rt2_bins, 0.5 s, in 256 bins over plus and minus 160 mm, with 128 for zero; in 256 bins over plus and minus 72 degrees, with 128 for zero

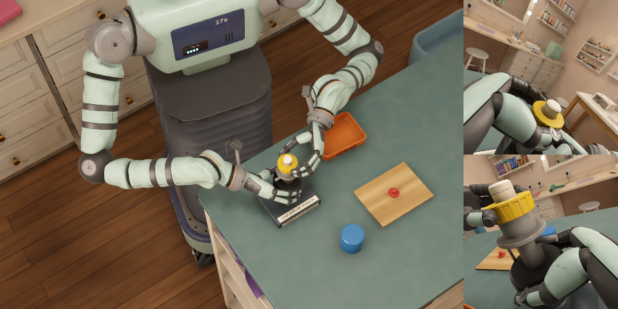R 471 64 96, -15 89 -42, 99 17 0, 63, tips 12 3 104, 17 77 105, 3 79 105. L 471 63 185, 14 -95 -26, -99 -15 0, 42, tips 11 -13 104, 17 -67 105, 3 -67 106. Camera 1239 -251 1565, -51 12 -85, 34 94 -7

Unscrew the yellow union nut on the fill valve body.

0 128 128 128 128 128 128 103 128 128 128 128 128 128 128 128 128 128 128 128 128 128 128 55 129 137 128 129 118 128 128 120 128
